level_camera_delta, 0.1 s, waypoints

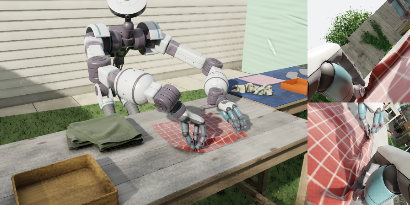R 163 555 1034, 10 98 -19, 89 -1 45, 0, tips 19 47 153, 29 62 154, 6 62 153. L 392 553 1189, 37 70 -61, -5 67 74, 0, tips 22 -52 151, 30 -68 155, 6 -63 153. Base. Camera 1383, -1 33 94, 100 2 0

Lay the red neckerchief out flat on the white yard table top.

R503502502501500500500t506530487i499479490m501494497 L495502506500500500501t502475489i499521490m501506497 B500500500
